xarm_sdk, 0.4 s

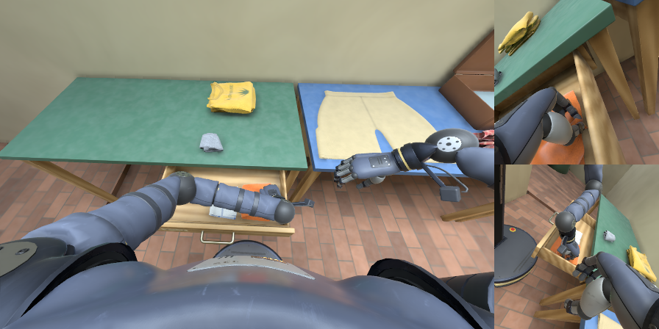R 351 -305 932, 0 -1 -100, 9 100 0, 44, tips 14 18 124, 21 76 125, 4 76 125, -13 77 122, -28 79 109. L 375 -92 701, 0 0 -100, -98 -21 0, 0, tips 16 -40 123, 16 -56 124, 7 -45 63, -10 -43 56, -22 -42 51. Base. Head 3 58. Camera 119 3 1401, 53 3 -85, 5 -100 0
right.set_servo_cartesian([351.3, -305.3, 931.8, -179.7, 0.1, 175.0])
right.set_gripper_position(386)
right.move_thumb(14.4, 17.7, 124.4)
right.move_index(21.4, 76.3, 125.4)
right.move_middle(3.5, 76.3, 125.2)
right.move_ring(-12.7, 76.9, 121.8)
right.move_little(-27.6, 78.8, 109.1)
left.set_servo_cartesian([375.5, -91.8, 701.4, -179.9, -0.1, -78.0])
left.set_gripper_position(0)
left.move_thumb(16.0, -40.2, 122.7)
left.move_index(16.5, -55.8, 123.7)
left.move_middle(6.8, -45.3, 63.1)
left.move_ring(-10.2, -42.6, 56.5)
left.move_little(-22.2, -41.7, 51.4)
base.move(0.0, 0.0, 0.0)
head.move(3.0, 58.1)

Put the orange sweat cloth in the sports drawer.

right.set_servo_cartesian([351.4, -305.2, 931.8, -179.7, 0.1, 175.0])
right.set_gripper_position(388)
right.move_thumb(14.5, 17.4, 124.4)
right.move_index(21.4, 76.4, 125.4)
right.move_ring(-12.7, 77.1, 121.8)
right.move_little(-27.6, 78.9, 109.1)
left.set_servo_cartesian([374.8, -88.0, 717.6, -179.9, -0.2, -78.0])
left.move_thumb(16.5, -51.4, 118.6)
left.move_index(18.1, -45.2, 119.5)
left.move_middle(6.7, -44.6, 63.5)
left.move_ring(-10.3, -42.6, 56.8)
left.move_little(-21.9, -41.7, 51.4)
base.move(-0.1, 0.0, 0.0)
head.move(2.8, 58.1)
